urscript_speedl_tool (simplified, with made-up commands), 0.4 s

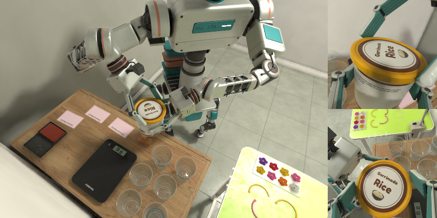R -25 508 405, 52 82 -24, -41 0 -91, 117. L -39 571 403, -88 27 -39, -40 0 92, 101. Camera 752, 3 78 63, 100 -4 0

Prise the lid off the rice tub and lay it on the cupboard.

right: speedl(in_tool([0.030, 0.000, -0.046, 0.00, 0.00, 0.00]), a=5)
right: rq_move(55)
left: speedl(in_tool([0.000, 0.000, 0.000, 0.00, 0.00, 0.00]), a=5)
left: rq_move(83)
